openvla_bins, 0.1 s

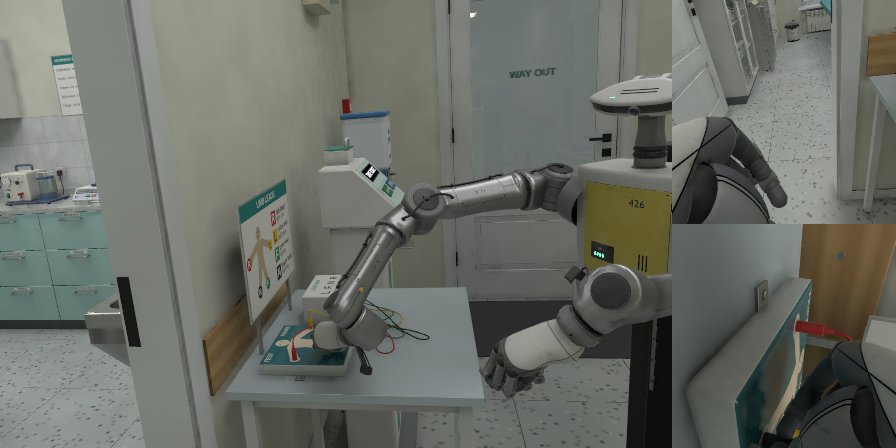R -1 308 1344, 20 30 93, -98 4 19, 0, tips 18 40 122, 19 61 123, 7 49 68, -11 47 60. L 283 259 848, 1 78 62, 99 -11 13, 10, tips 17 -32 123, 18 -70 124, 7 -47 80, -11 -43 71. Base. Camera 652, -8 -97 -23

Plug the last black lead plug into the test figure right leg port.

128 128 128 128 128 128 1 128 128 128 128 128 128 128 128 128 128 128 128 128 128 128 128 128 128 25 128 128 128 128 128 128 128 128 128 128 128 128 128 128 128
